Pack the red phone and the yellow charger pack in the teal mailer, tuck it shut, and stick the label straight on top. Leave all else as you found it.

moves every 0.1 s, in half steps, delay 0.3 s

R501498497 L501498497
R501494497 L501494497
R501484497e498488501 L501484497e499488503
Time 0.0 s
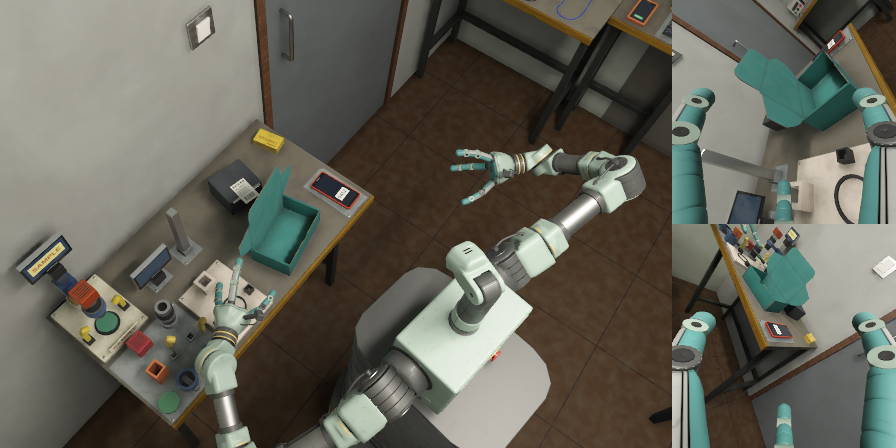C561 R607871496402516487483474595142t500418647i571541647m429541647e692815459 L458869408518517597588540476142t500582647i571459647m429459647e473880289

R501468497e499474503 L501470497e499474503
R501454497e500458500 L501454497e499458503
R501442497e500448500 L501442497e496446502
R501436497e499444498 L501436497e496442502
R502438499e500446500 L501440497e496444502
R499444498e500450500 L502444499e499448503
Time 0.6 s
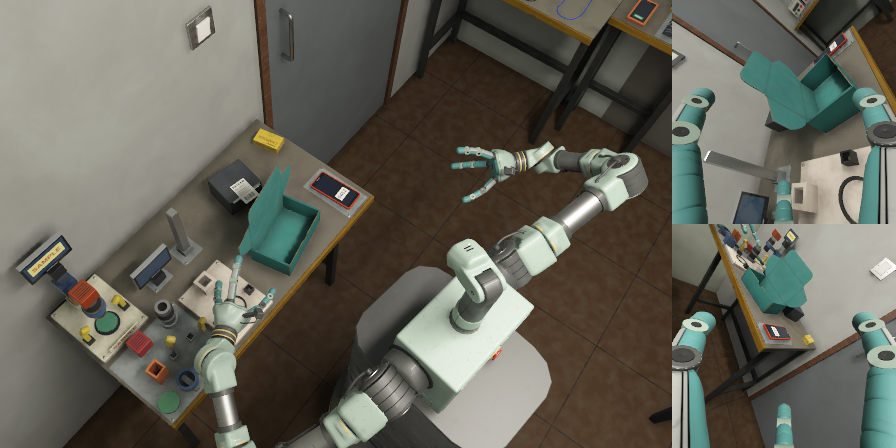C561 R607867496402516487483474595142t500418647i571541647m429541647e692811458 L458865408518517597588540476142t500582647i571459647m429459647e473876289

R499446498e499452503 L502448499e499450503
R499446498e499450503 L500446500e499450503
R501446497e499450503 L499446498e501450502
R501444497e499448503 L501444497e501448502
R501446497e499448503 L501446497e501448502
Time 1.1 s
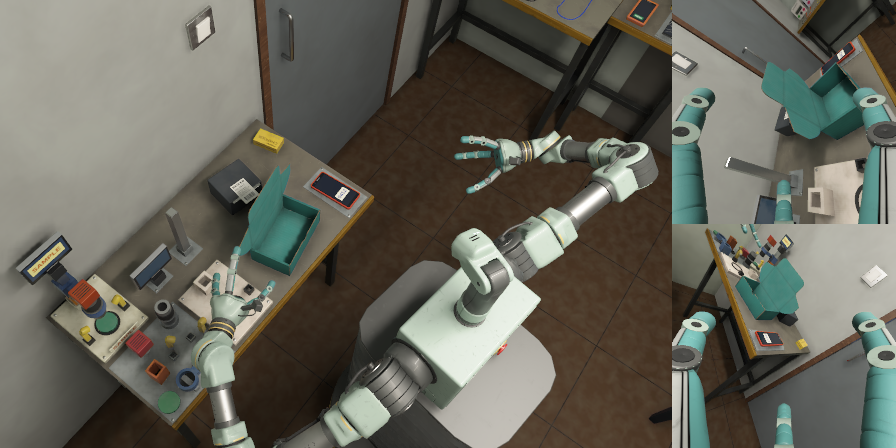C561 R607854496402516487483474595142t500418647i571541647m429541647e692799458 L458853408518517597588540476142t500582647i571459647m429459647e472864289

R501446497e499448503 L501446497e501450502
R501446497e499450503 L501448497e501450502
R501446497e499448503 L501446497e501448502
R501450497e498450505 L501450497e503450501
R501460497e499458507 L501458497e503458503
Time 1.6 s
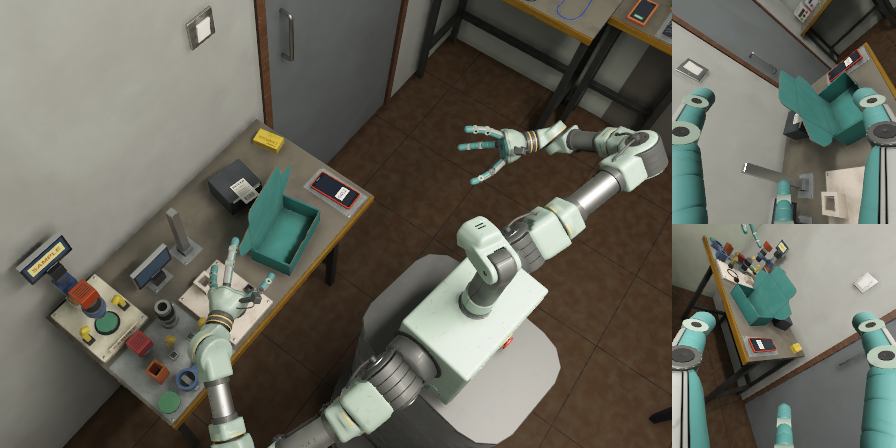C561 R607843496402516487483474595142t500418647i571541647m429541647e692788458 L458841408518517597588540476142t500582647i571459647m429459647e472853289

R502474499e498474505 Le503474503
L501488497
hold
hold
hold
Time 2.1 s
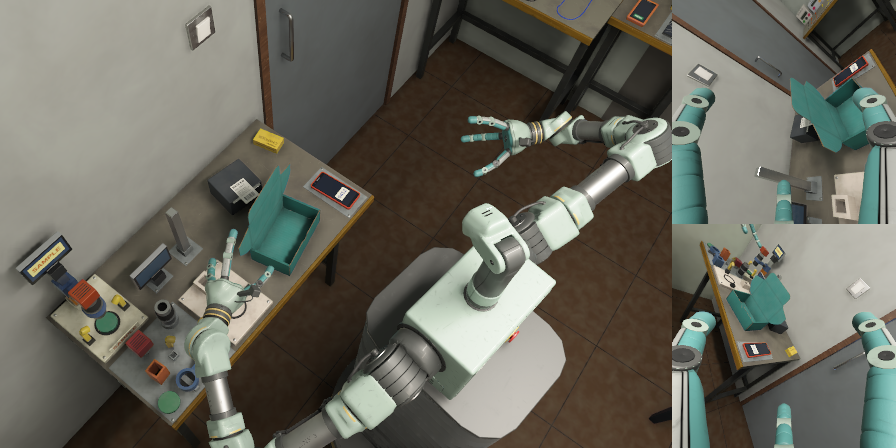C561 R607834496402516487483474595142t500418647i571541647m429541647e692778459 L458832408518517597588540476142t500582647i571459647m429459647e473843289

hold
B500499501
B503493506
R501498497 B506482515
B511471524
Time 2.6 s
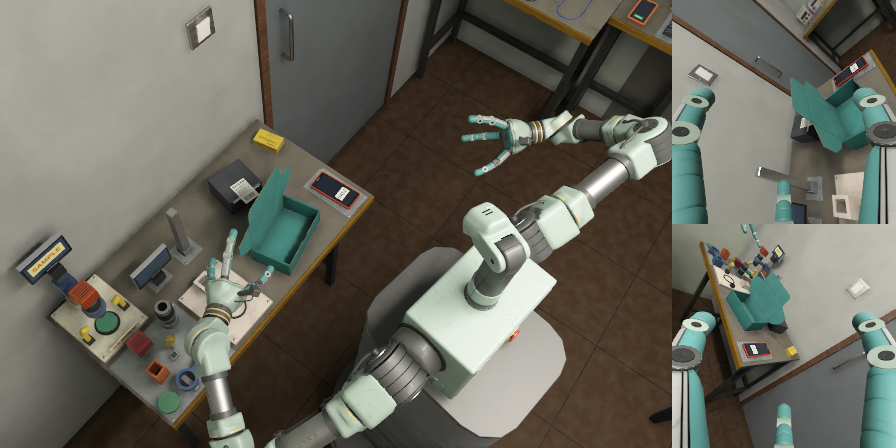C561 R607833496402516487483474595142t500418647i571541647m429541647e692777459 L458832408518517597588540476142t500582647i571459647m429459647e473843289

B515461533
B519452540
R503500505 B521445546
B523441550
B524439553
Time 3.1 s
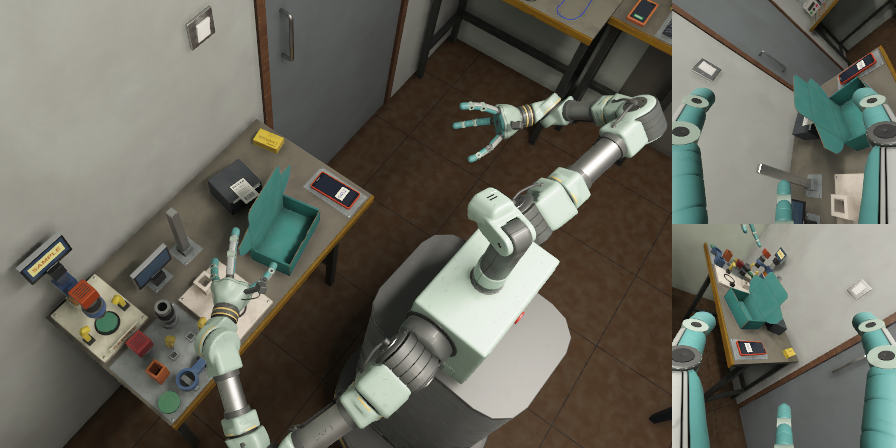C561 R602833510403516479476473593142t500418647i571541647m429541647e690778476 L460832410511517598590540483142t500582647i571459647m429459647e482843293

B525438553
B525439552
B523442549
B520448544
B517455538
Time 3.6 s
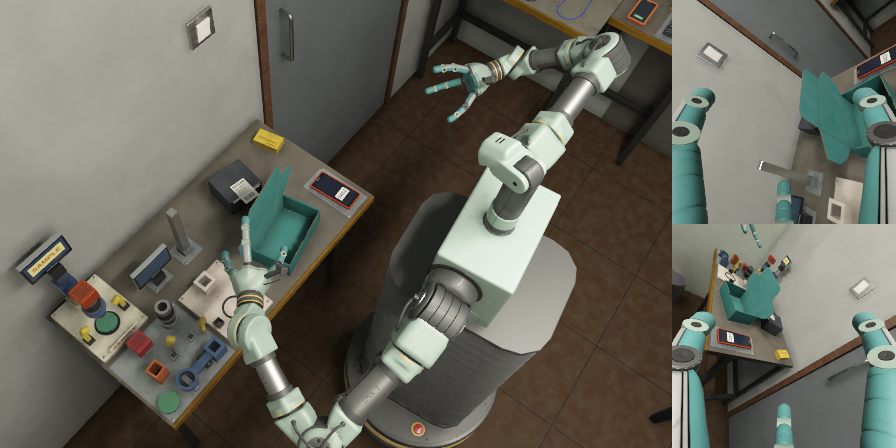C561 R586833542409516461459474587142t500418647i571541647m429541647e679778523 L466832418492517598591540500142t500582647i571459647m429459647e509843305

B514464530
B510475522
B505486512
hold
hold
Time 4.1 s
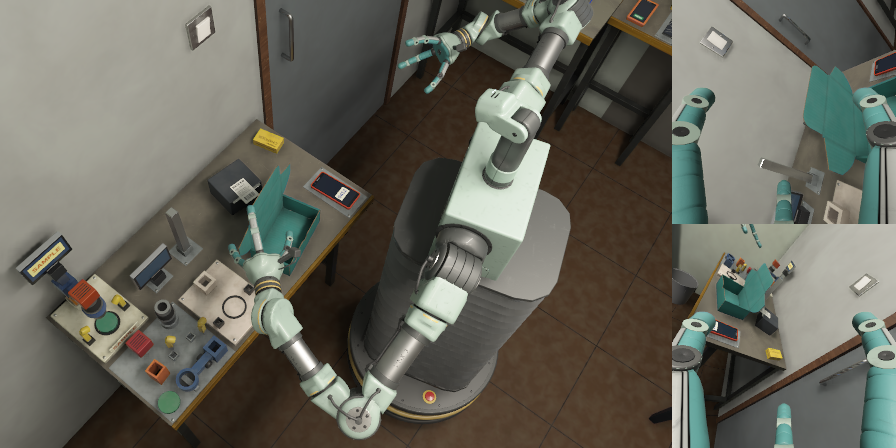C561 R570834565415515449447474580142t500418647i571541647m429541647e664777561 L468832425479517596591540513142t500582647i571459647m429459647e529843320

hold
hold
hold
hold
hold
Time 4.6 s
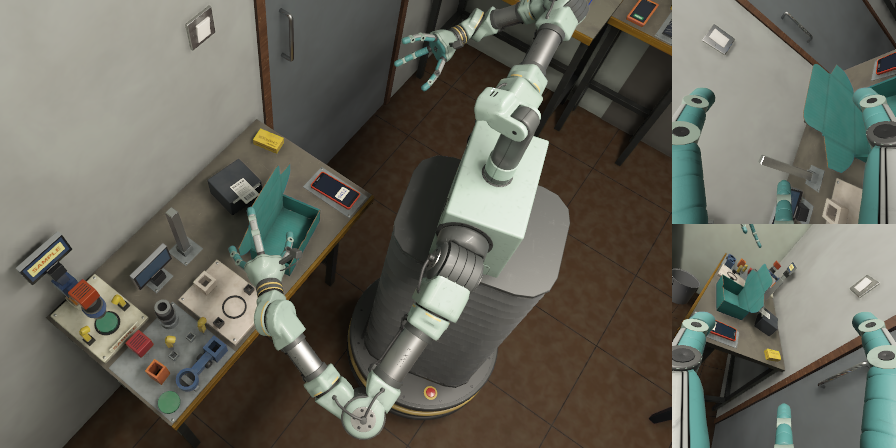C561 R569833565416516448446473580142t500418647i571541647m429541647e662777566 L469832423477517596590540514142t500582647i571459647m429459647e531843322

hold
hold
hold
hold
hold
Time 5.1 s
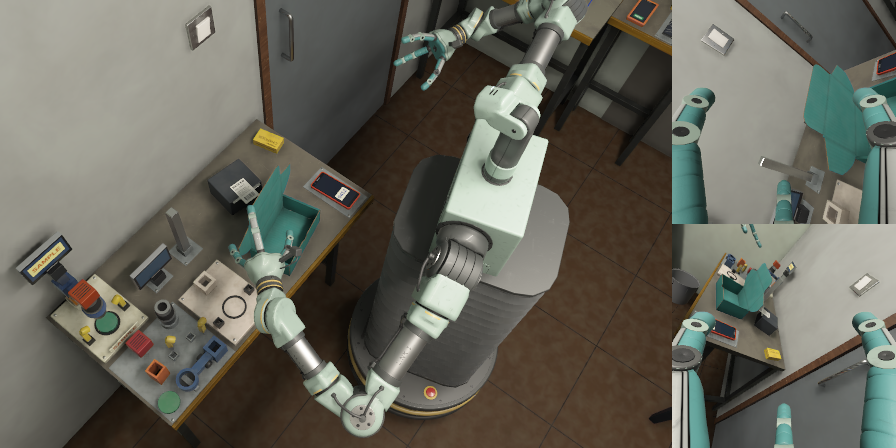C561 R568833566416516448446474580142t500418647i571541647m429541647e661777566 L469832425477517596590540514142t500582647i571459647m429459647e531843322

Rt500504500i498499499m502499499
Rt500506501i492495502
Rt500528507i480488506m503498500
Rt500530506i480488505m505497500
Rt500530504i480488503m505497500
Rt500530500i479488501m504498500
Rt500530497i480489499
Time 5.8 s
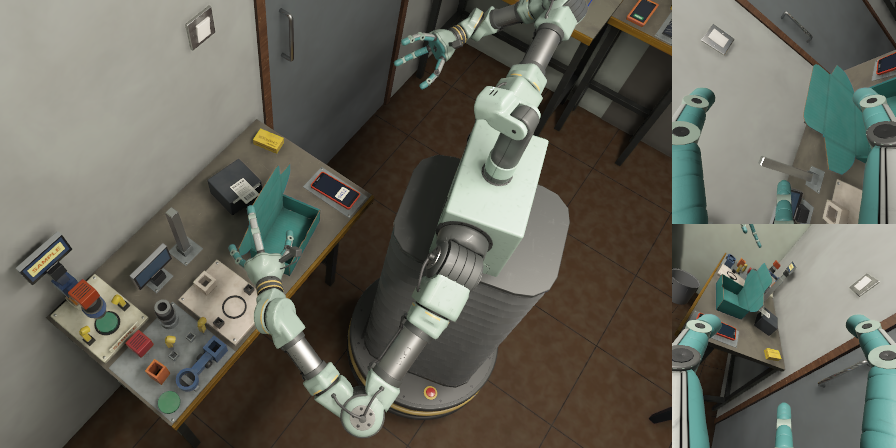C561 R568833566416516448446474580133t500428649i563536649m432539646e661777566 L469832424477517596590540514142t500582647i571459647m429459647e531843322

Rt500528495i480489498
Rt500519494i482490497
Ri484491497
Ri485492497
Ri489494497
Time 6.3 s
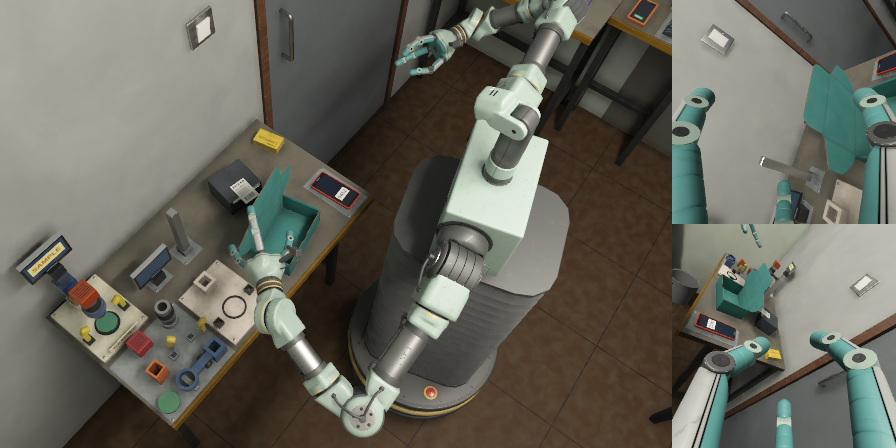C561 R568833566416516448446474580071t500478651i531518651m437536646e661777566 L469832424477517596590540514142t500582647i571459647m429459647e531843322

Ri493496498
hold
hold
R503496497
hold
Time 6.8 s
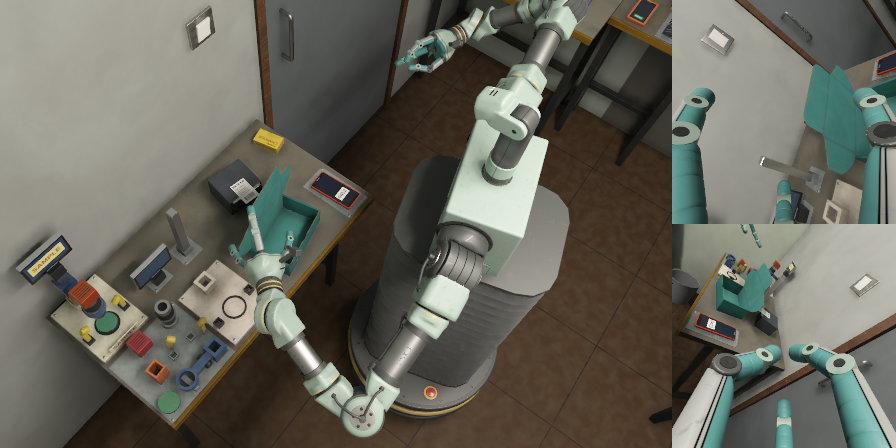C561 R568833566416516448446474580049t500488647i511507647m437536646e661777566 L469832424477517596590540514142t500582647i571459647m429459647e531843322

R503494497
hold
hold
hold
R495506494503500503500 L499500498499500498500t500496500i496502500m504502500
R482516491509500505500 L497504499496500495500t500488500i489506500m511506500
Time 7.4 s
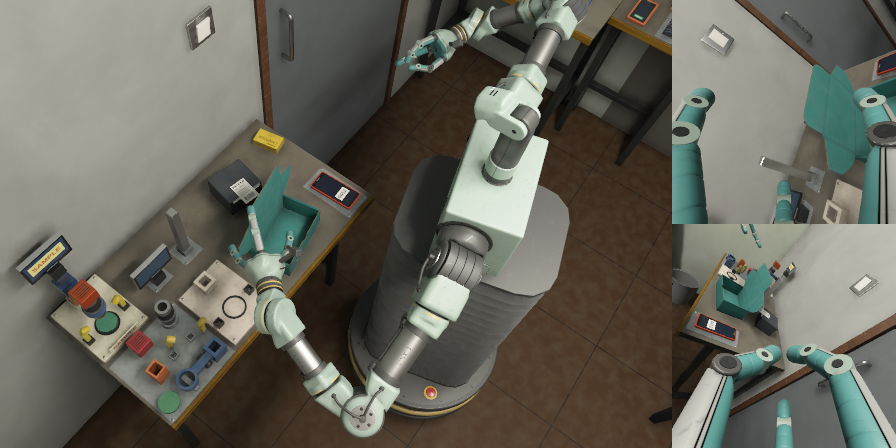C561 R568833565416516448446474580048t500488647i510506647m437536646e661777566 L469832424477517596590540514142t500582647i571459647m429459647e531843322

R460534481517500508500 L492510502493500490500t500488500i490506500m510506500
R439546473524500513500 L488516503490500487500t500490500i491506500m509506500
R416554466529502515500 L485520505485500483500t500494500i491506500m509506500
R401556462530504517500 L483522506484500481500t500495500i490506500m510505500
R389548461528506518500 L481524507482500480500t500495500i490505500m510505500
R384540463526508519500 L480526505484500479500t500494500i490505500m510505500
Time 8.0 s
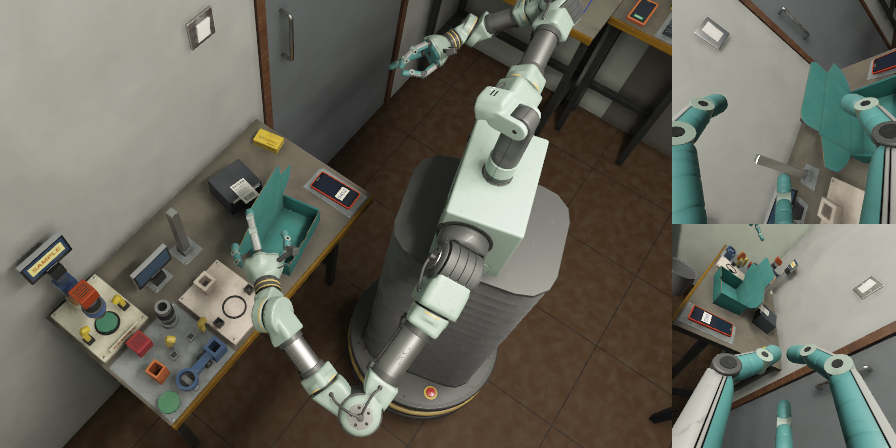C561 R563838563415516449447465577048t500488647i510506647m437537646e659782568 L467834425478522595592537513122t500569647i560466647m440466647e529841322

R380532465523512516500 L480526505482500480500t500493500i490505500m510506500
R379528468520514510500 L481526507484500479500t500492500i490506500m510506500
R379528468518514505500 L481524507482500480500t500491500i491505500m509505500
R380532470519514498500 L481524507484500479500t500491500i496503500m504503500
R383540471520512491500 L481524507484500479500t500491500i497502500m503502500
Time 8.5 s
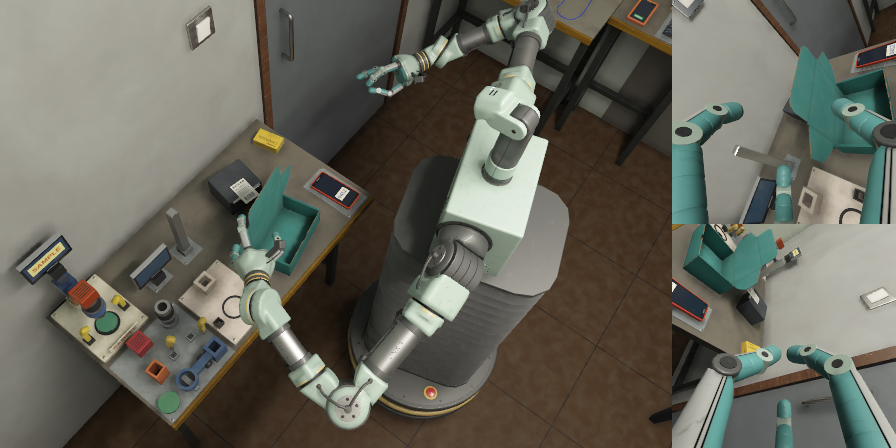C561 R539849556411514456456444570048t500488647i510506647m437537646e648799576 L463840426483536592597524509094t500560647i545474647m455474647e522836325

R387550475523512483500 L481526507484500479500t500490500
R394560476524512476500 L481526507482500480500t500494499i488507498m512507498
R402572479525512469500 L481526507482500480500t500498500i499500500m501500500
R409578480523514465500e398574485 L481526507482500480500t500499500i501499500m499499500
R416582481523518465500e396578475 L482526508484500479500t500499500
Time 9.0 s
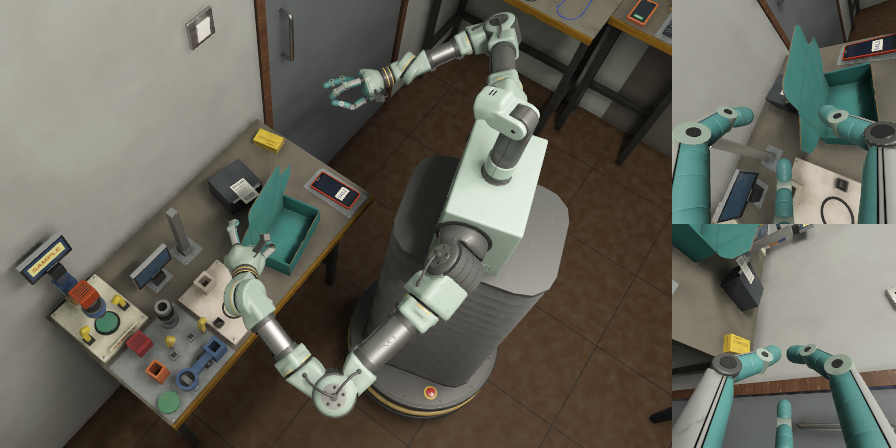C561 R513857550408521467461435565048t500488647i510506647m437537646e631816579 L459846428490549586599509507072t500546647i537479647m463479647e515834331

R420582480522524466500e395586465 L481526507484500479500
R423578481521528468500 L482524508484500479500
R422572479518532472500 L481524507482500480500
R422564479515536475500 L482524508482500480500
R423556476514540478500 L479526507482500480500
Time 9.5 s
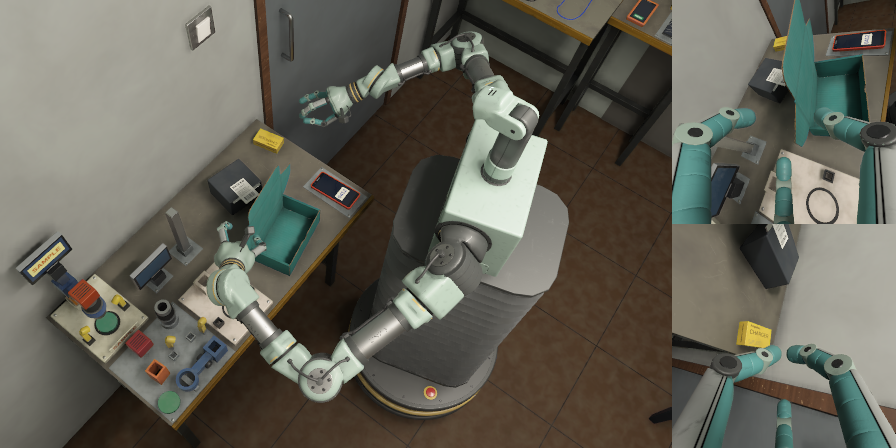C561 R493875546414547482452435559048t500488647i510506647m437537646e610832575 L454853430499561579600494506067t500542647i536479647m464479647e508832338

R423548476513542481500 L480526509484500479500
R426540477511542482500 L482524508484500481500
R431534479508540483500 L485522507485500483500
R445526481507534486500 L489516505488500488500
R460518485504526489500 L493510503491500491500
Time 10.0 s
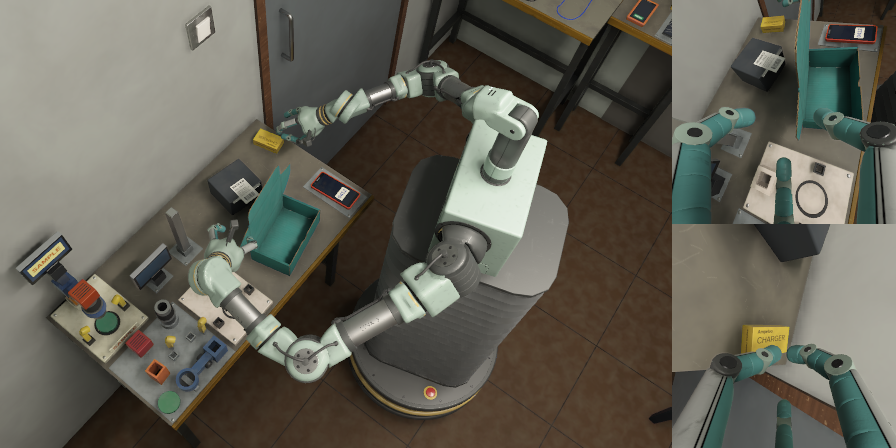C561 R475890542423563510456437564048t500488647i510506647m437537646e587848562 L450859431509570571598479508067t500542647i536479647m464479647e501829348

R479508492504516494500
R492500497
hold
hold
hold
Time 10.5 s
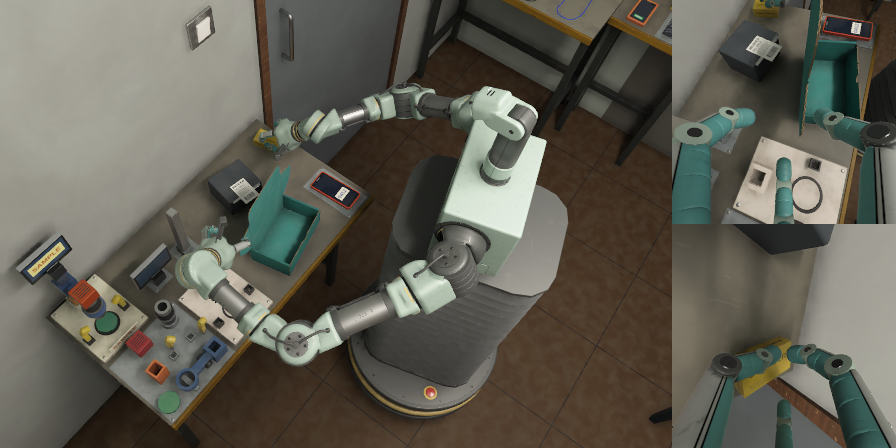C561 R464896539434570529465438570048t500488647i510506647m437537646e569854547 L447863432517574565595471509067t500542647i536479647m464479647e497827355

hold
R503498501 L503496503
L505494502
R503498503
hold
R503498501
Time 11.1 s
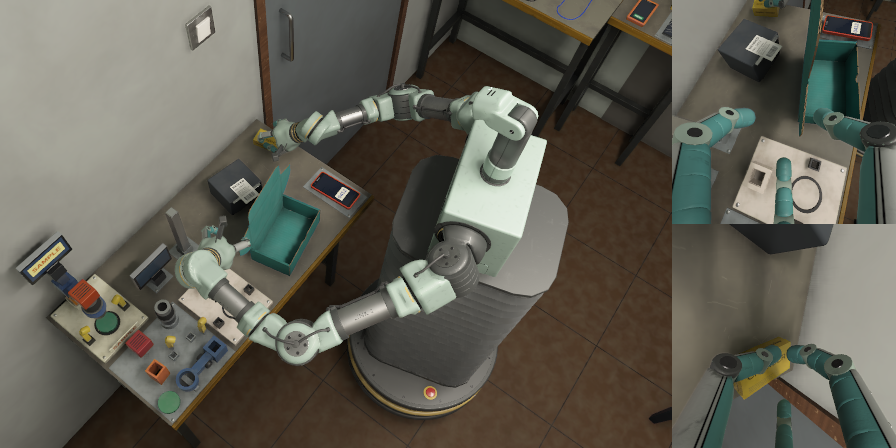C561 R464896539435570530466438570048t500488647i510506647m437537646e568854546 L447863432516574565595471510067t500542647i536479647m464479647e497827355

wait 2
R497508503
R494522507
R493536510498502501500
R495544509e491506486
R500542509
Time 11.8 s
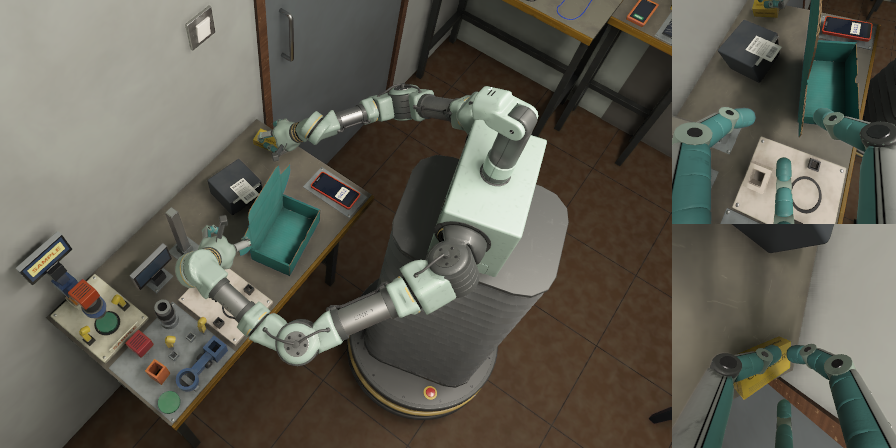C561 R463897539435570530466438570048t500488647i510506647m437537646e568854546 L447863432516574565595471510067t500542647i536479647m464479647e497827355

R503534507
R504520505
hold
hold
hold
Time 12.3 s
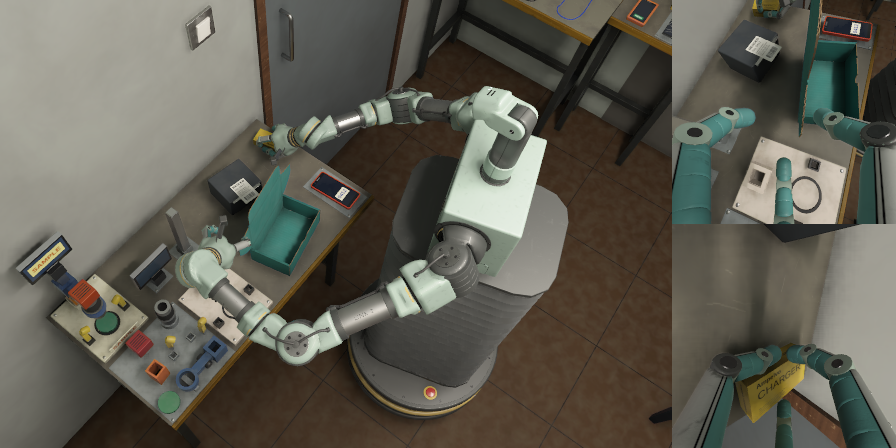C561 R462905541435570530467438571048t500488647i510506647m437537646e568856544 L447863432516574565595471510067t500542647i536479647m464479647e497827355

Rm504497501
Rm508495502
Rm508495502
Rm506496501
Rm504498500
Rm503498500
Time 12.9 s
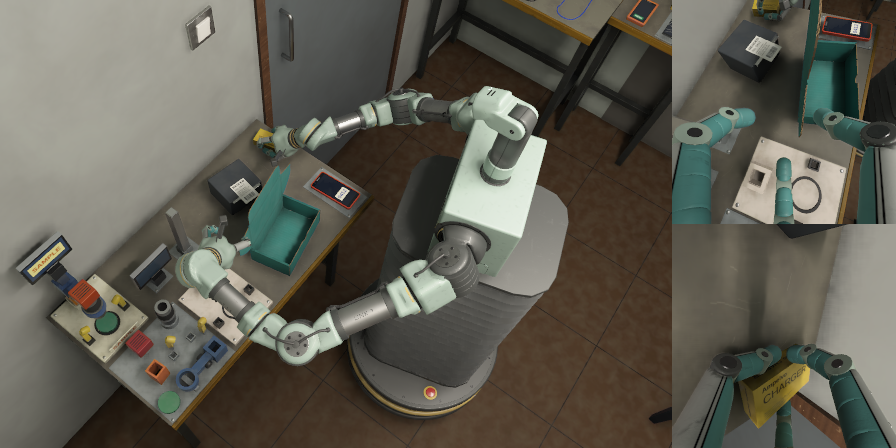C561 R462907542435570530467438571045t500488647i510506647m442533648e568856544 L447863432516574565595471510067t500542647i536479647m464479647e497827355

Rm503499500
Rm503499500
Rm503499499
hold
Rm502499499
Rm503498499
Rm504497500
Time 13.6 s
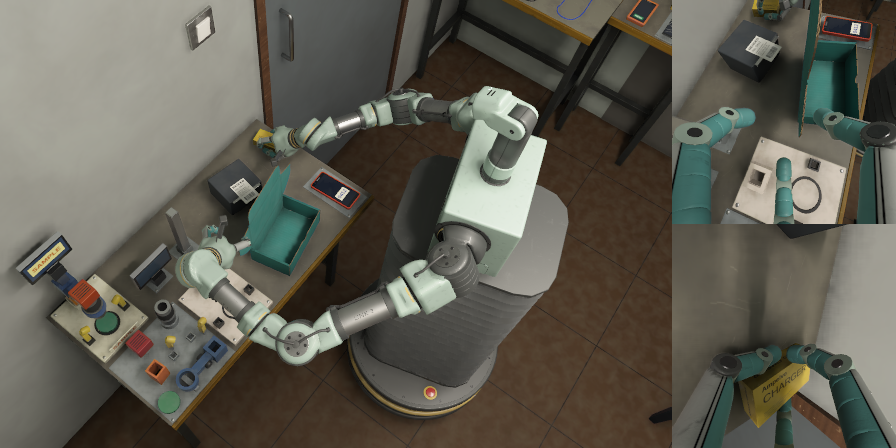C561 R462907541435570530467438571039t500488647i510506647m449530648e568856544 L447863432516574565595471510067t500542647i536479647m464479647e497827355

Rm505497500
R502484499m507496500
R507472497500498500500t500501499m508496500
R527460481500486500500i498501499m509496500
R551460463500474500500t500503499
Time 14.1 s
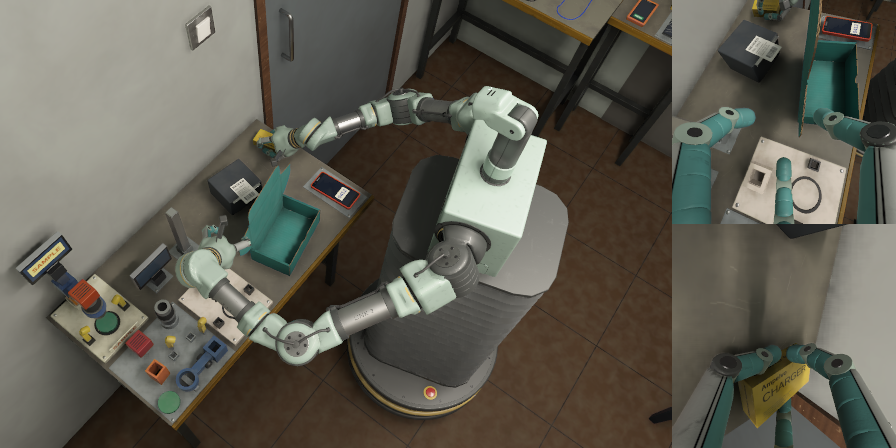C561 R462907541435570530467438571038t500488647i510506647m450528647e568856544 L447863432516574565595471510067t500542647i536479647m464479647e497827355

R572466442500462500500i497502499e558490553
R583474433500456500500e563486555
R587478426500452500500e561482551
R586480425500452500500e559480546
R584478424500452500500
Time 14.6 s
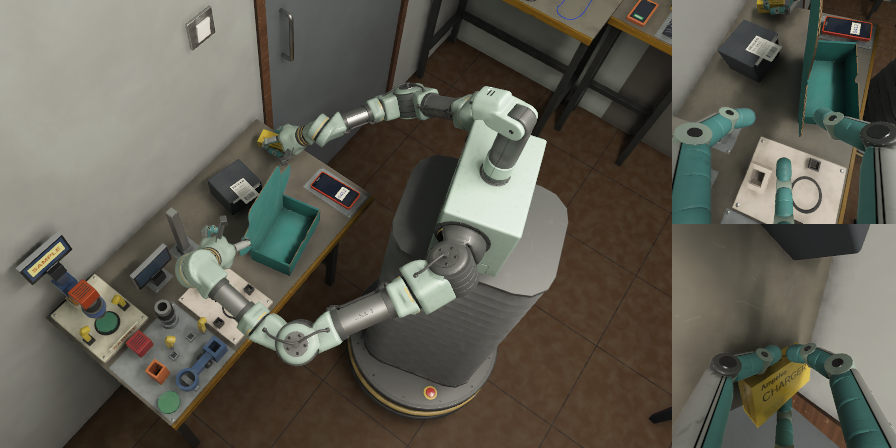C561 R469900536432570522458438567037t500488647i511505646m452529647e574855550 L447863432517574565595471510067t500542647i536479647m464479647e497827355

R581478423500452500500
R578474420500452500500
R574472417500452500500
R568468413500452500500
R560466410500452500500
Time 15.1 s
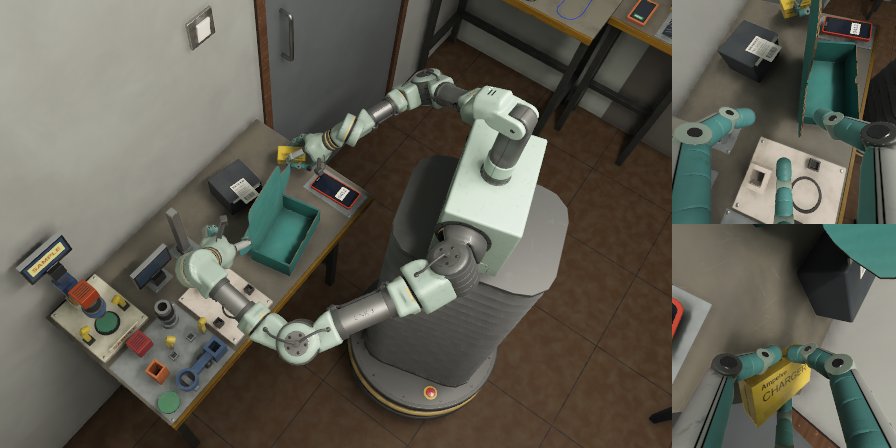C561 R486896519428569498438438548037t500488647i511506647m452529647e587851560 L447863432516574565595471510067t500542647i536479647m464479647e497827355

R544462405500452500500
R530460402499452498500
R508462399499450498500e435468493
R491466396500450500500e419468482
R475476395500452500500
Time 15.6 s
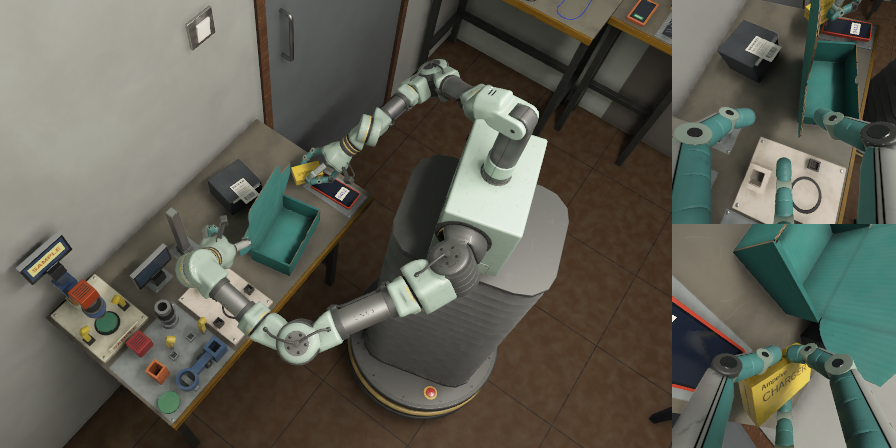C561 R500890500433569473426437523037t500488647i511506647m452529647e590846564 L447863432516574565595471510067t500542647i536479647m464479647e497827355

R465484395500452500500
R456492397500452500500
R453498398500452500500
R448504403500454500500
R448506412500456500500
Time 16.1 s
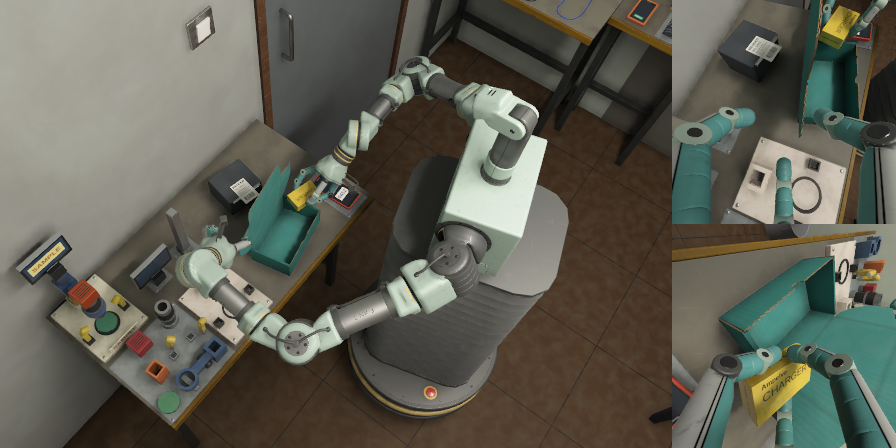C561 R498884477448570451422438495037t500488647i511506647m452529647e574841560 L447863432516574565595471510067t500542647i536479647m464479647e497827355

R455504431498464501500
R468502451498474501500
R486500474
hold
R502496499501498502500
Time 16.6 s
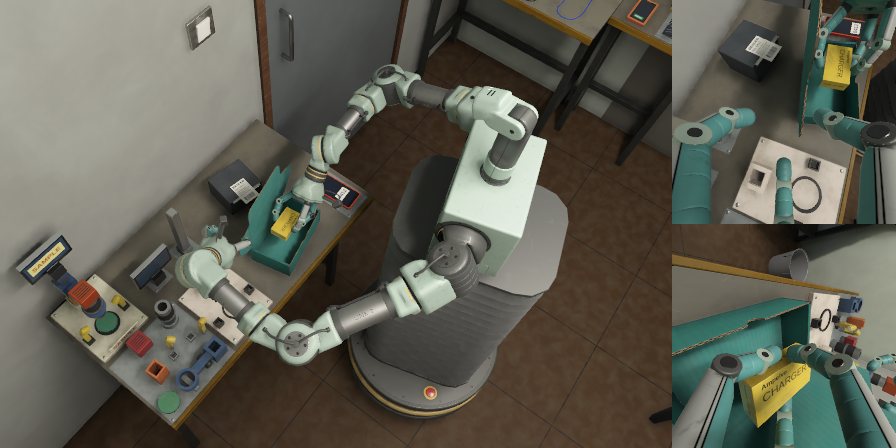C561 R487885457467570437427438470037t500488647i511506647m452529647e554836546 L447863432516574565595471510067t500542647i536479647m464479647e497827355

hold
hold
R502506499
R503520501
R503540501
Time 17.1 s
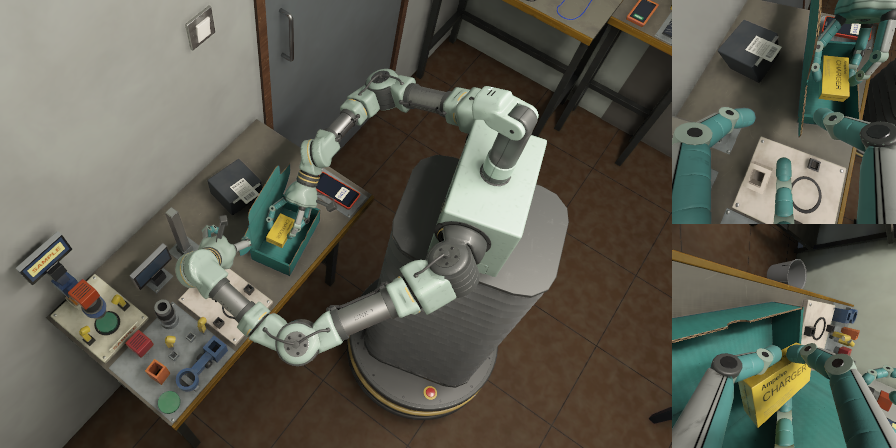C561 R485886453470569434430438466037t500488647i511506647m452529647e551836543 L447863432516574565595471510067t500542647i536479647m464479647e497827355

R503556501
R504566500
R503568501
R503560501
R503552501
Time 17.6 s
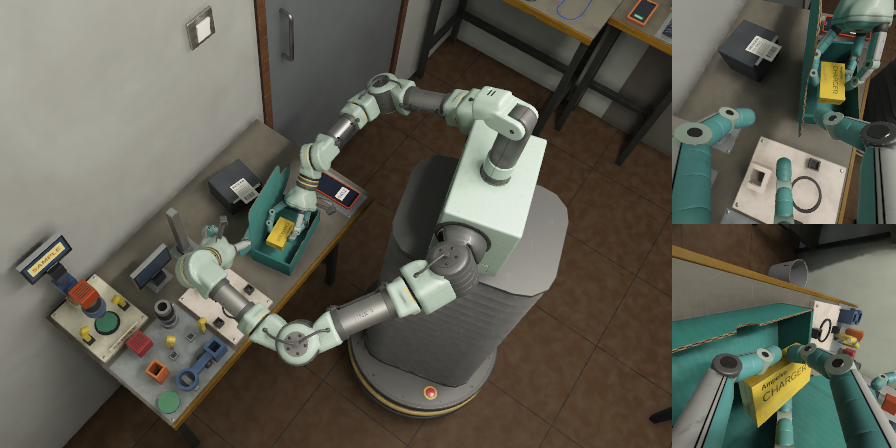C561 R485891453471569434430438466037t500488647i511506647m452529647e552840541 L447863432516574565595471510067t500542647i536479647m464479647e497827355

R504536500
R503526501
hold
R503504501
hold
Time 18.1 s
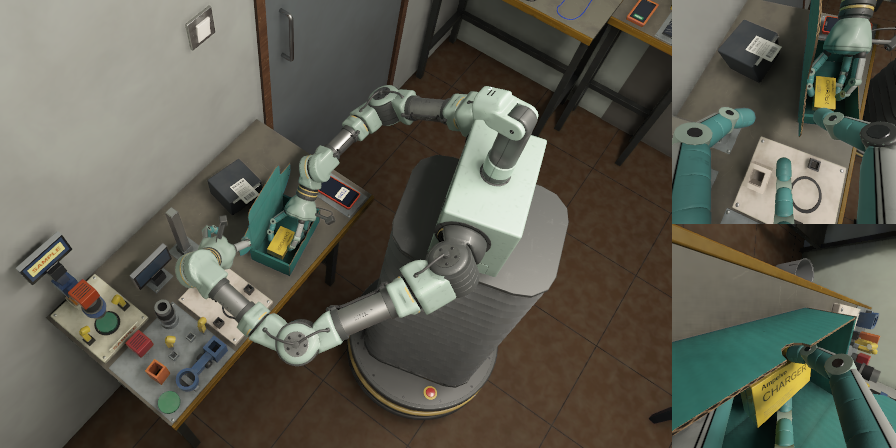C561 R485904453470569434430438466037t500488647i511506647m452529647e554848537 L447863432516574565595471510067t500542647i536479647m464479647e497827355

hold
Rt500499500i499500500m491505499
Ri499499500
Rt500498500m491505498
Rt500498501m495503500
Rt500498501
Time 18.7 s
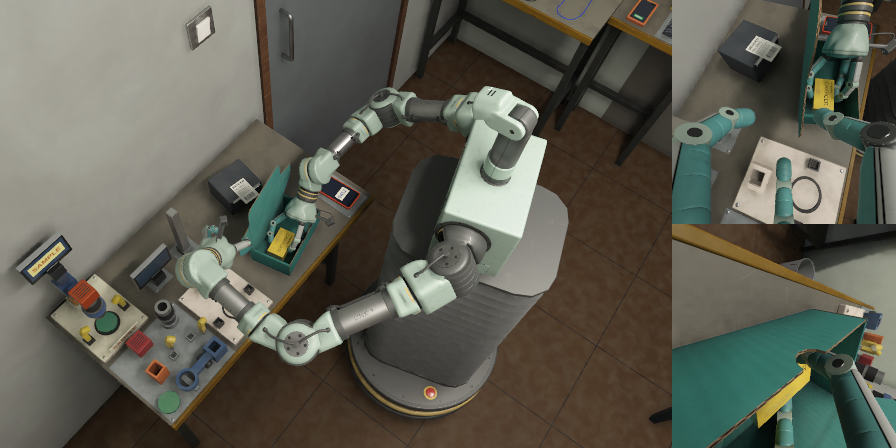C561 R485906453470569434430438466038t500489646i510506647m450529647e555849537 L447863432516574565595471510067t500542647i536479647m464479647e497827355

Rt500498502
Rm501500501
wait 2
R504488500
R506476499t500497500
R506452499t500498500
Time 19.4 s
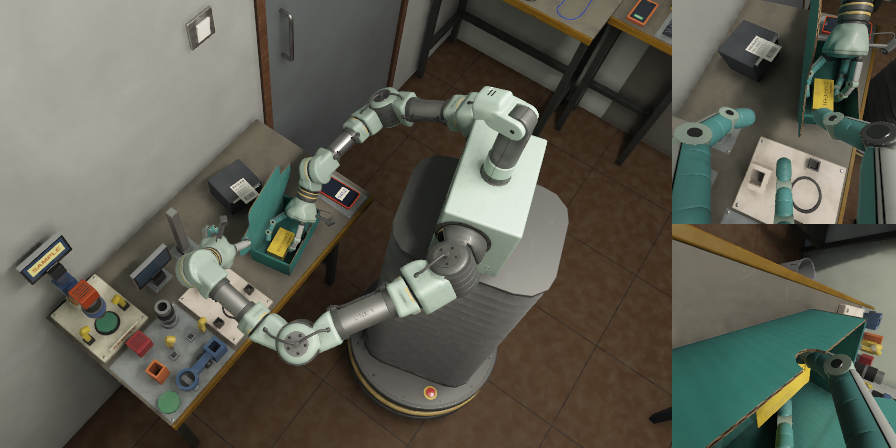C561 R485906453470569435430438466044t500488647i510505647m442535647e555849537 L447863432516574565595471510067t500542647i536479647m464479647e497827355

R506432499t500501499i500501500m500499500
R508414498
R511406495t500502499
R526412490
R537424485t500501500
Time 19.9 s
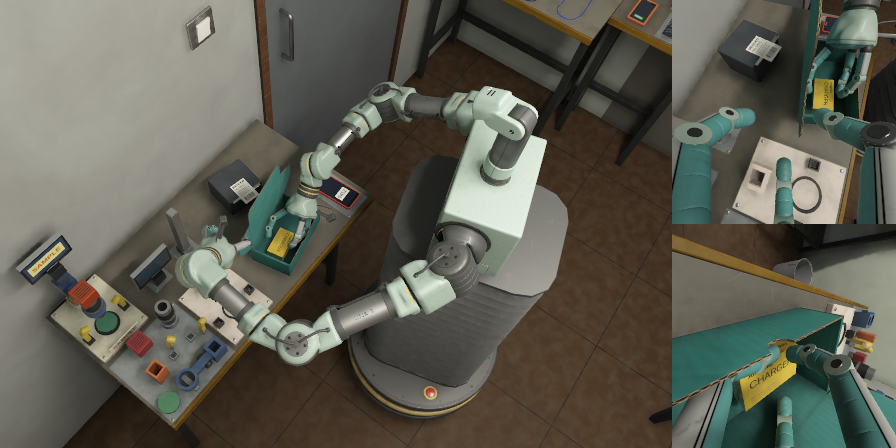C561 R486898453470570435430438466045t500487647i510506647m442534647e554845539 L447863432516574565595471510067t500542647i536479647m464479647e497827355

R541444483
R532460488
R519478493
hold
hold
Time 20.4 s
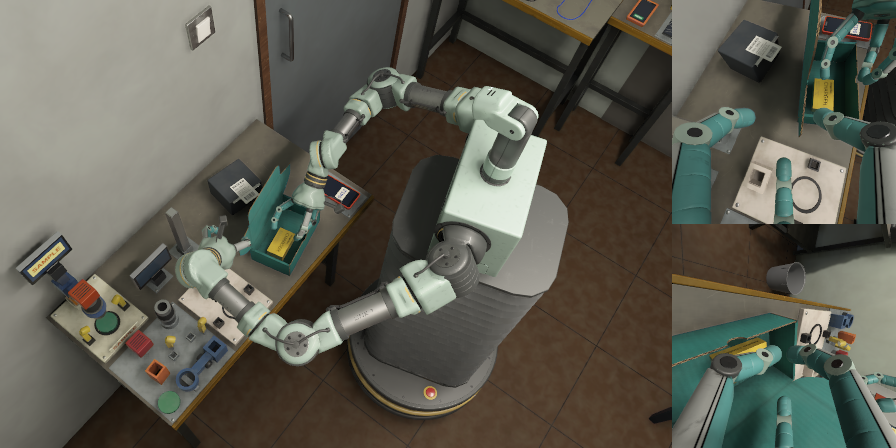C561 R491883450470569435430438466044t500488647i510506647m442534647e552836544 L447863432516574565595471510067t500542647i536479647m464479647e497827355

hold
R510498511504498498500t500488500i513507500m523487501
R519496522510496498500t500475500i523513500m525485500
R534496544520492495500t500473500i529516500m513492499
R544496561530488493500t500468500i529516500m494503499
R551498578536484492500t500470499i527515499m482510499
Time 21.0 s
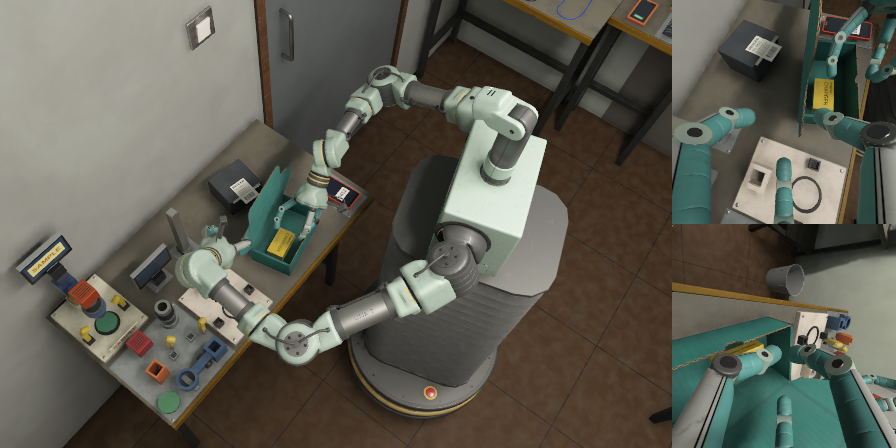C561 R492881450471570435430438465044t500486647i512507647m446531648e552835545 L447863432516574565595471510067t500542647i536479647m464479647e497827355

R554502583540482490500t500477499i518511499
R554506587541482490500
R552512588541482488500t500496500
R546518589541482488500
R541526589541482488500m499501500
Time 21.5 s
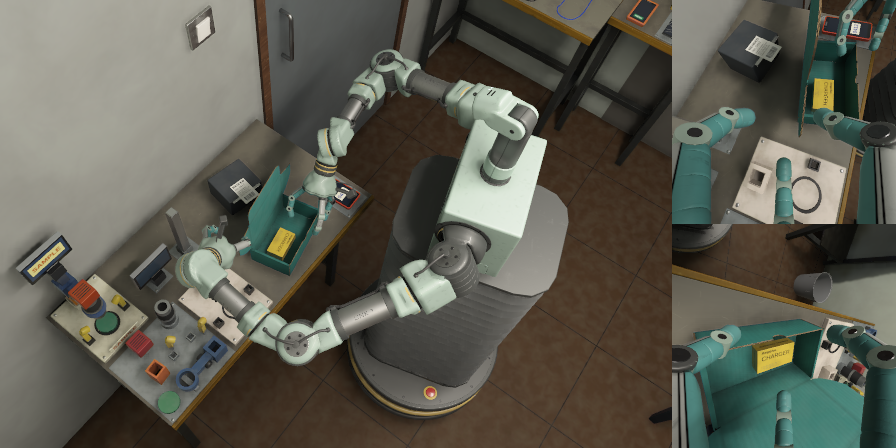C561 R501881463479583448431450448103t500440647i551530647m448530647e553824551 L447863432516574565595471510067t500542647i536479647m464479647e497827355

R539532588541482490500
R535540585540482490500
R531546581540482490500
R526548574538484491500
R518542558530488493500
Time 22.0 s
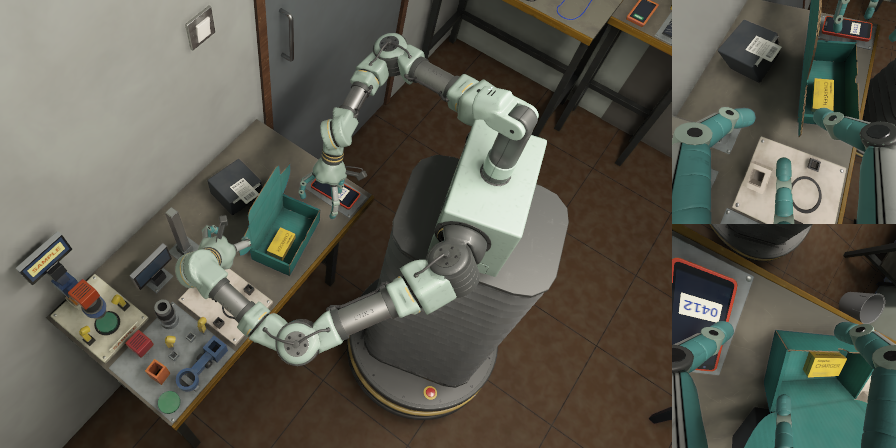C561 R511887483492596474436475427112t500436647i555532646m445532647e554814555 L447863432516574565595471510067t500542647i536479647m464479647e497827355

R512530541522492494500
R506516522
R504506509506496499500
hold
hold
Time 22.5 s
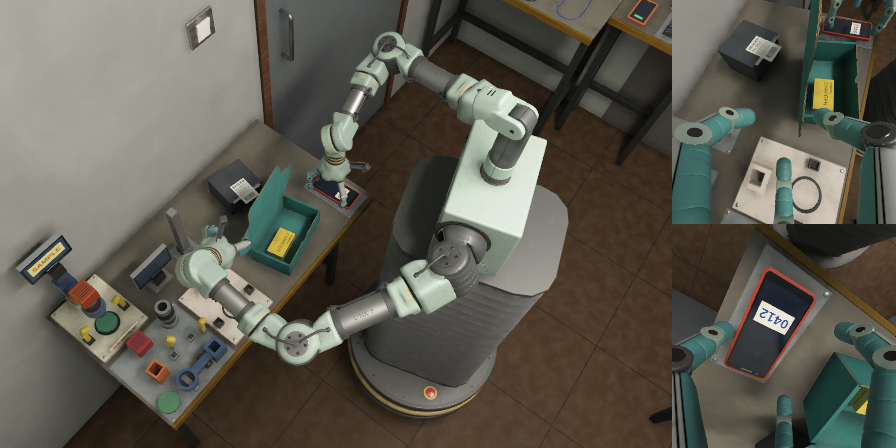C561 R516896498500600497444498417112t500436647i555532646m445532647e553813555 L447863432516574565595471510067t500542647i536479647m464479647e497827355

hold
R502506499
R502514499500502500500
R504528500
R504536500
